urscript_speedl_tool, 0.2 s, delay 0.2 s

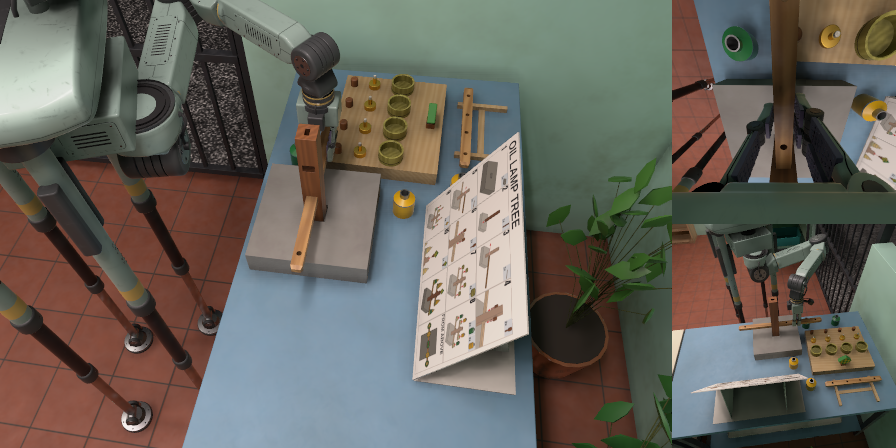R -61 888 835, 0 100 1, 99 0 -15, 23. Base. Camera 1033, -3 82 58, 100 4 0

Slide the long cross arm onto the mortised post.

speedl(in_tool([-0.036, -0.003, 0.000, 0.00, 0.00, 0.00]), a=5)
rq_move(224)
set_base([0.000, 0.000, 0.00])
